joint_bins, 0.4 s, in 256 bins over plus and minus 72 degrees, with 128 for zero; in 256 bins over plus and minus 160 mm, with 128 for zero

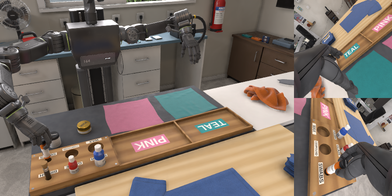R joints 94 43 -104 52 128 -58 -53, 658 -306 102, 0 0 -100, 64 77 0, 15, tips 13 25 104, 20 53 105, 6 51 106, -8 35 47, -18 35 43. L joints 7 96 14 119 87 -73 32, 446 381 247, 0 0 -100, -100 0 0, 81, tips 13 10 103, 18 -89 104, 3 -90 105, -11 -90 102, -24 -88 86. Torso joints 639. Base. Camera 1345 -188 618, -81 32 -49, 37 93 -1

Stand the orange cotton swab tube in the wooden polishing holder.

125 127 129 126 128 129 126 0 128 128 128 128 128 128 128 128 128 128 128 128 128 128 128 128 128 128 128 128 128 128 255 128 128 128 128 128 128 128 128 128 128 128 128 128 128 128 128 128 128 128
